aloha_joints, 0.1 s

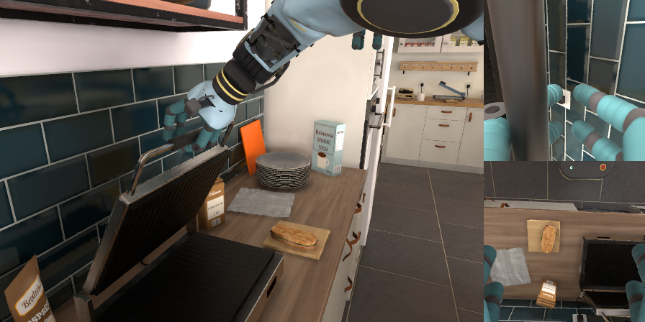R joints -30 135 66 106 -46 100 146, 372 -177 555, 0 0 -100, 0 100 0, 112, tips 19 -66 131, 19 66 131, -19 66 131, -19 -66 131. L joints 110 22 -115 85 -117 53 75, 675 79 384, 73 -4 -68, 68 -4 73, 8, tips 19 15 131, 19 -9 130, -19 -9 129, -19 15 131. Torso joints 815. Camera 342 596 540, 36 -88 -31, -93 -37 -1
[1.914, 0.391, -2.014, 1.480, -2.035, 0.922, 1.301, 0.07, 0.019, 0.015, 0.131, 0.019, -0.009, 0.130, -0.019, -0.009, 0.129, -0.019, 0.015, 0.131, -0.530, 2.356, 1.158, 1.855, -0.803, 1.742, 2.554, 1.00, 0.019, -0.066, 0.131, 0.019, 0.066, 0.131, -0.019, 0.066, 0.131, -0.019, -0.066, 0.131, 0.815]

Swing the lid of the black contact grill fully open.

[1.864, 0.299, -2.013, 1.255, -2.119, 0.808, 1.284, 0.09, 0.019, 0.015, 0.131, 0.019, -0.012, 0.131, -0.019, -0.011, 0.130, -0.019, 0.015, 0.132, -0.531, 2.357, 1.158, 1.851, -0.803, 1.743, 2.552, 1.00, 0.019, -0.066, 0.131, 0.019, 0.066, 0.131, -0.019, 0.066, 0.131, -0.019, -0.066, 0.131, 0.815]
